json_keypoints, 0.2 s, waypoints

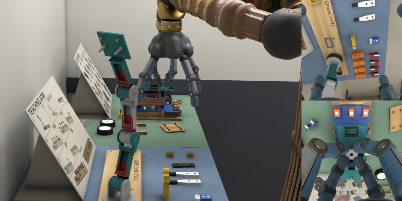R 494 -355 162, 1 0 -100, 68 73 1, 18, tips 0 -19 178, 18 -1 178, -1 19 178, -19 0 179. L 480 333 287, 0 0 -100, -78 -63 0, 195, tips 0 110 179, 110 0 179, 0 -110 179, -110 0 179. Base. Camera 506 1751 652, 2 -96 -27, -100 -2 2
{"right": {"points": [492.6, -355.1, 282.1, 481.0, -368.8, 161.9, 506.6, -341.1, 162.2], "thumb": [0.0, -18.8, 178.3], "index": [18.2, -1.1, 178.0], "middle": [-1.3, 18.5, 177.8], "ring": [-18.9, -0.5, 178.7]}, "left": {"points": [479.5, 333.1, 406.9, 395.6, 265.2, 287.1, 563.5, 400.2, 286.8], "thumb": [0.0, 109.8, 178.8], "index": [109.8, 0.0, 178.8], "middle": [0.0, -109.8, 178.8], "ring": [-109.8, 0.0, 178.8]}, "base": [0.0, 0.0, 0.000]}

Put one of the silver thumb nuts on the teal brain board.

{"right": {"points": [492.3, -354.7, 277.8, 486.0, -363.1, 157.7, 501.6, -346.3, 157.9], "thumb": [0.0, -7.3, 172.5], "index": [2.7, 1.4, 169.7], "middle": [1.7, 4.5, 170.8], "ring": [-0.9, -4.5, 168.7]}, "base": [0.1, -0.1, 0.000]}
